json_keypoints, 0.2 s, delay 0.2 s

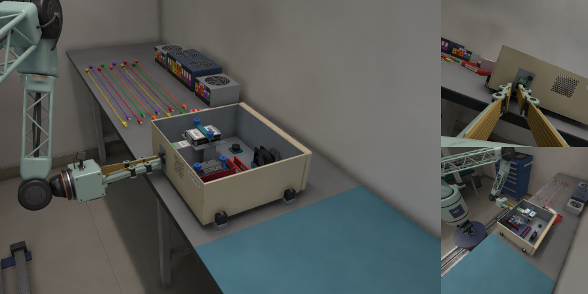R 603 389 845, 100 0 0, 0 -97 24, 19. Base. Camera 282 -554 1512, 44 73 -52, 87 -49 5
{"arm": {"points": [483.2, 389.2, 845.7, 603.3, 407.6, 840.8, 603.2, 370.1, 849.9]}, "base": [0.0, 0.0, 0.000]}

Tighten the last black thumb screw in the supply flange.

{"arm": {"points": [482.6, 394.5, 841.5, 602.7, 403.5, 830.8, 602.6, 384.4, 852.2]}, "base": [0.0, 0.1, 0.000]}
